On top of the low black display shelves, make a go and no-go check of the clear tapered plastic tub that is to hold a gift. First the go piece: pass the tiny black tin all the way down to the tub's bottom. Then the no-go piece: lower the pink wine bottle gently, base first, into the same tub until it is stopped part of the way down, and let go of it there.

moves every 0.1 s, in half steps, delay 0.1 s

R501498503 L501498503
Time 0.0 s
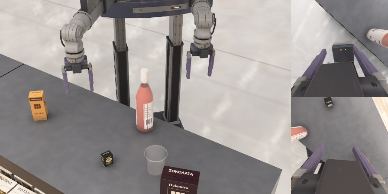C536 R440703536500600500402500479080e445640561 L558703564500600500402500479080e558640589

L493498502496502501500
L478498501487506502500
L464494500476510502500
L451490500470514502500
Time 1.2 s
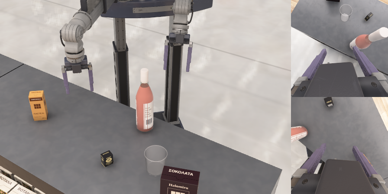C536 R440703537500600500402500479080e445640561 L533694563491587451400493505080e543640617

L442452501465516505500
L440448502465516505500
L442444503463516502500
L442442503463516502500
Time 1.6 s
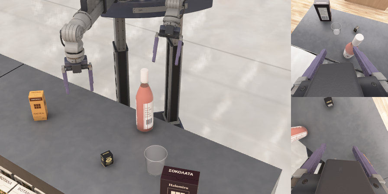C536 R440703537500600500402500479080e445640561 L521685563484572433402494517080e538640629

L442438503463516502500
L442436503465516505500
L450442504469514504500
L463456502476510502500
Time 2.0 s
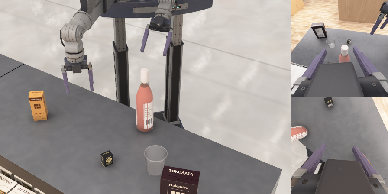C536 R440703537500600500402500479080e445640561 L509674564475554420404498529080e533640637

L478472503485506501500
hold
hold
hold
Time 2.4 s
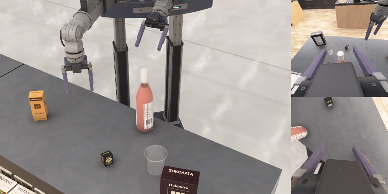C536 R440703537500600500402500479080e445640561 L505669564472547416405500532080e531640640

hold
hold
hold
L504498501
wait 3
R502502501 L502502501
R502512501e500514500 L502512501e501514498
R502526501e500528500 L502528501e501528498
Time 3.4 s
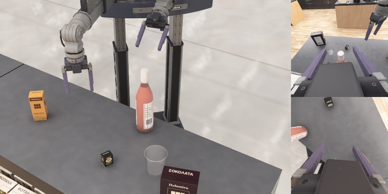C536 R440703537500600500402500479080e445640561 L505670564471547416405500532080e531640640

R500540500e500540500 L502542501e501540498
R500552500e500548500 L502554501e501548498
R500560500e500550500 L502560501e499550496
R502560501e500550500 L502558501e499550496
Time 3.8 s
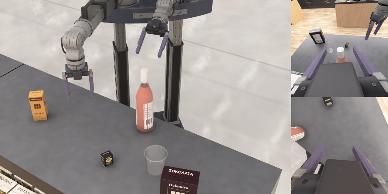C536 R439711537500600500402500479080e445647561 L505678564472547417405500532080e531647640

R502560501e500550500 L502556501e499550497
R502560501e500548500 L501556503e501548498
R502560501e500548500 L501554503e501548498
R502560501e500550500 L499554502e501550498
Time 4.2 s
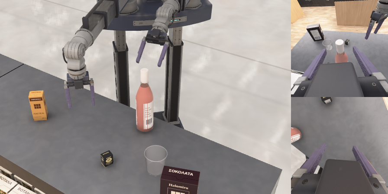C536 R440721536500600500402500479080e445657561 L505689564472549417405500532080e531657640

R502560501e500550500 L500552500e501550498
R502560501e500550500 L502552501e501550498
R501558503e500548500 L502550501e502548501
R501550503e499548502 L502544501e501548503
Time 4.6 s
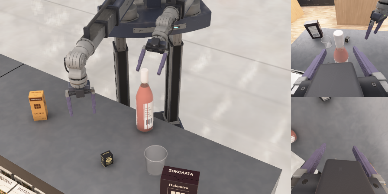C536 R440731536500600500402500479080e445667561 L505699564472548417405500532080e531667640

R502536501e500540500 L502530501e501540503
R500518500e500522500 L502516501e501522503
hold
hold
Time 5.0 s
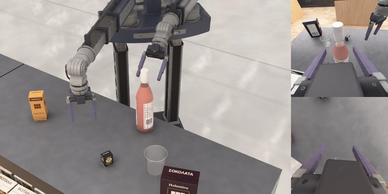C536 R440738536500600500402500479080e445675561 L505704564471547416405500532080e532675640

L501498503
R502498501
hold
L494498481500502500460
L480498442500502500460
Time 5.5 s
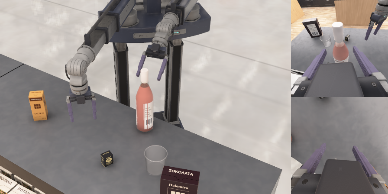C536 R440738537500600500402500479080e445675561 L505704564471547416405500532080e531675640

L470498415500500500460
L472498422
L483498452
L494498481500500500460
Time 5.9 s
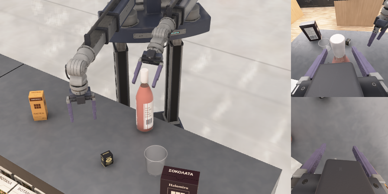C536 R439738536500600500402500479080e445675561 L500705550471547417405500533069e527675627

L501496498500500500460
L501496503500500500460
L501498503500500500460
L502498501500500500463
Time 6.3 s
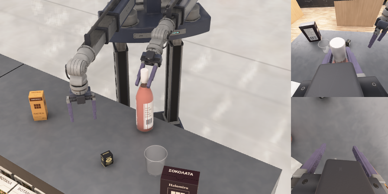C536 R440738537500600500402500479080e445675561 L500704549471547416405500533033e526675625

hold
hold
R502490501e500492500 L502490501e500492500
R502476501e500478500 L502476501e500478500
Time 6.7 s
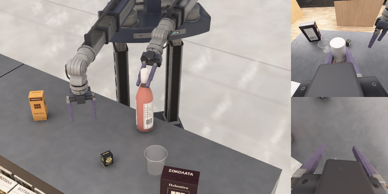C536 R440738537500600500402500479080e445675561 L500704549471547417405500533029e526675625

R501458503e500462500 L499456502e500462500
R501442504e500452500 L501440504e501452504
R501432504e500450500 L502426507e503450510
R501434503e500450500 L504430506e504450508
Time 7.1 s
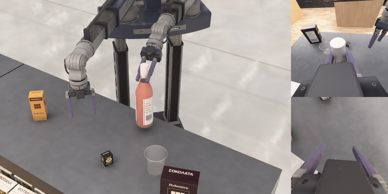C536 R440730536500600500402500479080e445669561 L500697548471546416405500533029e526669625

R502434501e500450500 L502434505e502450505
R501434503e500452500 L503442503e501452503
R501434503e500450500 L501440503e501450503
R501440503e500450500 L502446505e500450500
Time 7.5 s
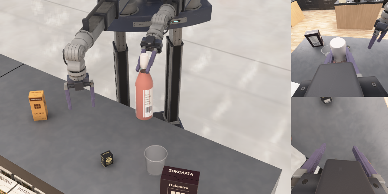C536 R439720536500600500402500479080e445659561 L500686549471545416405500533029e526659625

R501456503e500460500 L502460505e501460498
hold
hold
hold
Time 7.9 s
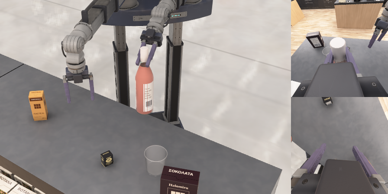C536 R439714536500600500402500479080e445651561 L500680549471547416405500533029e526651625

R509498493500508500476 L525496507500496500500
R516496484500518500500 L552494510500492500500
R524496473500530500500 L582496514500486500500
R531496466500536500500 L597496515500484500500
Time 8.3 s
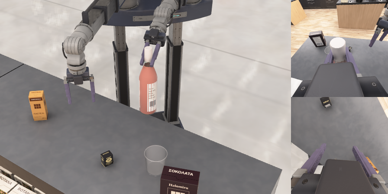C536 R441714535500600500401500484080e446651560 L504680549473546416405500530029e529651626

R532496463500538500500 L605496514500482500500
R530496462500538500500 L605496514500482500500
R530496462498538499500 L605496515502482501500
R532496463498538499500 L605496515502482501500
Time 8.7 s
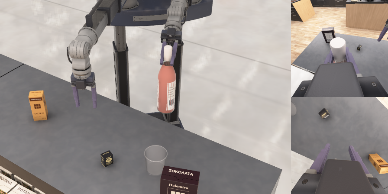C536 R447714526500600501401500512056e450651552 L526680551484547413402500518029e539651630

R530496464500538500500 L605494515500482500500
R530498464500538500500 L605494515500482500500
R530498462500538500500 L605496515500482500500
R530498462498538499500 L605496515500480500500
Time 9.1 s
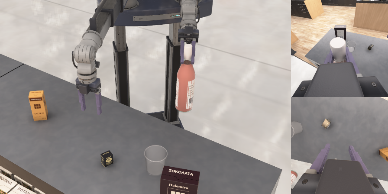C536 R453714518500600500407500538056e455651545 L546680553494547412400500506029e550651634

R530498462500538500500 L603496515500482500500
R530498464500538500500 L602496517500482500500
R530496462500538500500 L605496515502482501500
R530496464498538499500 L605496515502480501500
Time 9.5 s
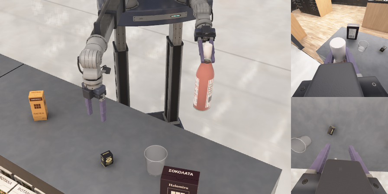C536 R459714510500600500420500560056e460651537 L567680556505547412400500494029e561651636

R530496464498538499500 L602496517500482500500
R528498463500538500500 L598496517500482500500
R523498470500530500500 L581496516500486500500
R515498480500520500500 L555496511500490500500
